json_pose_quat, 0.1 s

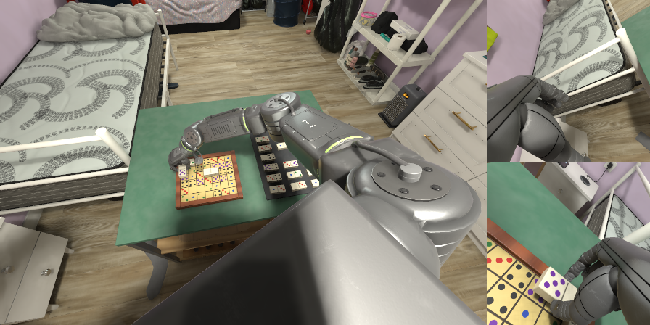R 565 -60 777, -1 -1 -100, 42 91 -1, 14, tips 13 22 104, 13 58 105, 5 38 52, -9 36 47, -18 35 43. L 434 366 1134, 0 0 -100, -100 0 0, 81, tips 13 10 103, 18 -89 104, 3 -90 105, -11 -90 102, -24 -88 86. Base. Head -35 57. Camera 112 -38 1418, 45 -31 -84, -57 -82 0
{"right": {"position": [0.565, -0.060, 0.777], "rotation": [0.004, -0.218, -0.976, 0.004], "gripper": 0.014, "thumb": [0.013, 0.022, 0.104], "index": [0.013, 0.058, 0.105], "middle": [0.005, 0.038, 0.052], "ring": [-0.009, 0.036, 0.047], "little": [-0.018, 0.035, 0.043]}, "left": {"position": [0.434, 0.366, 1.134], "rotation": [0.001, 0.707, -0.707, 0.000], "gripper": 0.081, "thumb": [0.013, 0.010, 0.103], "index": [0.018, -0.089, 0.104], "middle": [0.003, -0.090, 0.105], "ring": [-0.011, -0.090, 0.102], "little": [-0.024, -0.088, 0.086]}, "base": [0.000, 0.000, 0.000], "head": [-0.605, 0.993]}

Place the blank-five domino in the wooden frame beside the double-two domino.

{"right": {"position": [0.565, -0.058, 0.777], "rotation": [0.002, -0.212, -0.977, 0.005], "gripper": 0.000, "thumb": [0.014, 0.033, 0.102], "index": [0.015, 0.048, 0.102], "middle": [0.005, 0.037, 0.053], "little": [-0.018, 0.034, 0.043]}, "left": {"position": [0.434, 0.365, 1.134]}}
